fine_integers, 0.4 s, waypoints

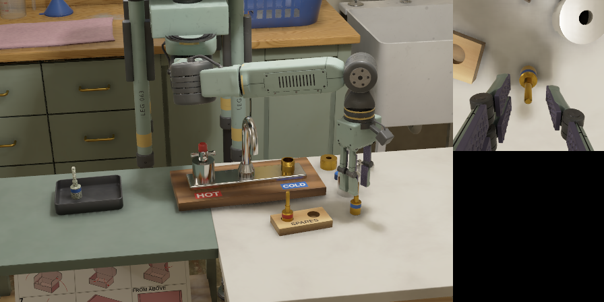R 721 314 79, 4 2 -100, -51 86 0, 38. Camera 2087 -123 838, -89 10 -44, 12 99 -2
72126,31437,7874,-8148,29876,153,3781

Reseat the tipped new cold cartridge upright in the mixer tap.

72159,31479,4004,-8505,30207,-26,3783
